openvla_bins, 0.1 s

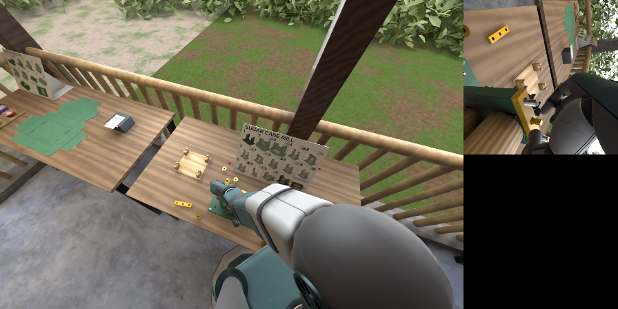R -30 138 706, 25 -1 97, -93 -27 24, 15, tips 17 25 106, 17 68 108, 6 43 73. Base. Head 60 57. Camera 1628, 0 -54 -84

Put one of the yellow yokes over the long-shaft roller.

127 124 122 126 127 133 42 128 128 128 128 127 128 128 128 128 128 128 128 128 128
